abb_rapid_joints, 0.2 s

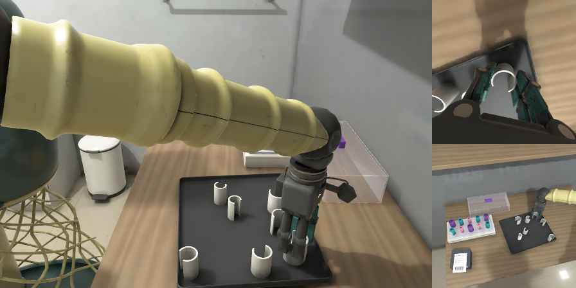R joints 128 55 36 101 108 66 -105, 729 -428 54, 0 1 -100, -67 -74 -1, 42. Torso joints 556. Base. Camera 488 -894 526, 15 87 -47, 99 -17 0
MoveAbsJ [127.7,55.3,35.8,101.3,107.9,65.7,-105.4], vmax, fine, tool0;
g_MoveTo 42.3;
Set_torso [555.5];
Set_base [0.0,0.0,0.0];

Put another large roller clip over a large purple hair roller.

MoveAbsJ [129.5,55.4,36.3,101.3,108.8,67.7,-105.7], vmax, fine, tool0;
g_MoveTo 31.1;
Set_base [0.1,0.0,0.0];
